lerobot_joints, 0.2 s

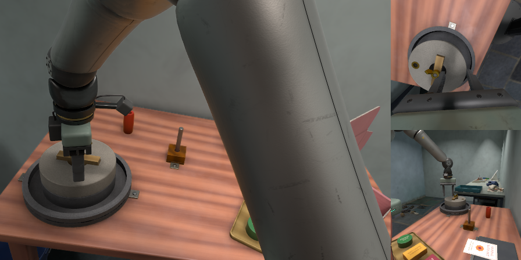R joints -57 33 -14 102 10 47 106, 402 374 916, 0 0 -100, -93 -37 0, 52. Torso joints 508. Camera -54 196 1363, 82 -7 -56, 4 -98 18
{"j1.pos": -56.5, "j2.pos": 32.7, "j3.pos": -13.8, "j4.pos": 101.7, "j5.pos": 10.2, "j6.pos": 46.6, "j7.pos": 105.9, "grip.pos": 47, "t1.pos": 507.6}

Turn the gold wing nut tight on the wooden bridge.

{"j1.pos": -56.4, "j2.pos": 35.1, "j3.pos": -12.8, "j4.pos": 97.3, "j5.pos": 9.8, "j6.pos": 48.4, "j7.pos": 104.4, "grip.pos": 47, "t1.pos": 507.6}
